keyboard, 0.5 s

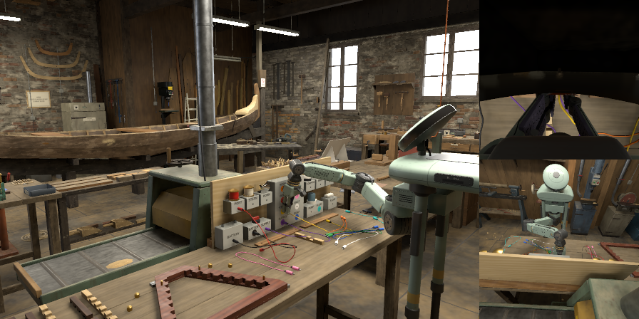R 244 579 1884, -17 97 18, 71 0 70, 13. Base. Camera 698, 0 16 99, 100 2 0

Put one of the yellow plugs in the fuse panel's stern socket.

> a2 r1 w1 k1 l1 x5
